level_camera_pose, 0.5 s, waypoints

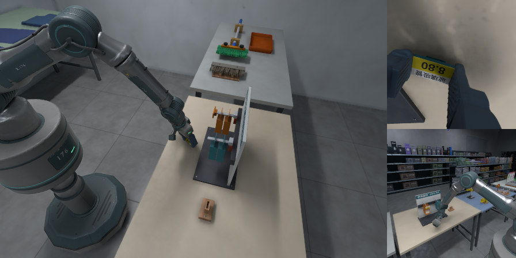R -6 743 626, 22 95 21, -70 0 71, 46. Base. Camera 761, 3 73 68, 100 -4 0
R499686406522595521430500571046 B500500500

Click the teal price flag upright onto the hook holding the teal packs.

R499673403534593515438509578036
